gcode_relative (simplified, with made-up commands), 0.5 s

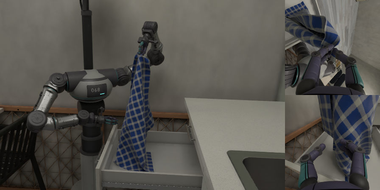R 202 66 848, 21 96 -18, 98 -22 -1, 27, tips 0 -19 96, 8 19 97, -8 19 97. L 243 187 1205, 37 -56 -74, 44 -60 67, 0, tips 0 4 96, 8 -2 98, -8 -2 97. Camera 1380 -451 1382, -83 48 -29, 49 87 2

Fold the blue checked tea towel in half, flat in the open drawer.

T1 G91 G1 X-0.5 Y0.1 Z0.5 A0.0 B0.0 C0.0 S27.5
